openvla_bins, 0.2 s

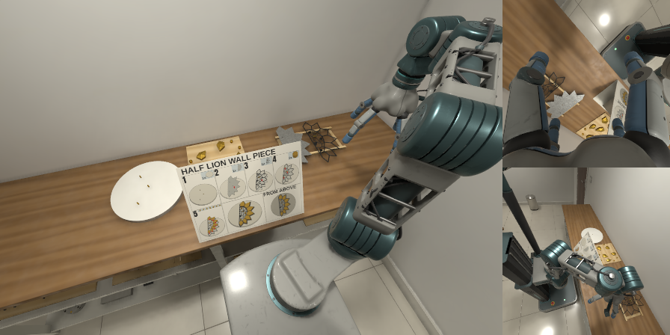R 378 -109 614, 0 62 79, -95 24 -19, 160, tips 0 -93 158, 93 0 158, 0 93 158, -93 0 158. Base. Camera 746, 0 -62 -79

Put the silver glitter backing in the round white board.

126 127 133 128 126 125 255 128 128 128 128 128 128 128 128 128 128 128 128 128 128 128
